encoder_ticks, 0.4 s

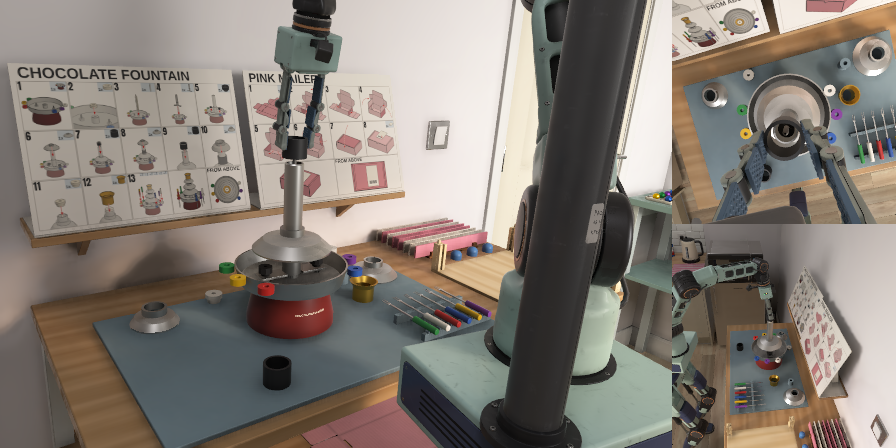R joints 37 32 77 86 -37 77 30, 541 134 1216, 20 4 -98, 19 -98 0, 43. Torso joints 403. Base. Camera -390 497 1358, 86 -42 -29, -42 -90 5
2469,2409,2929,3027,1631,2920,2394,43,403,0,0,2048

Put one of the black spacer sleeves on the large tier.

2474,2421,2936,3047,1615,2906,2407,34,403,0,0,2048
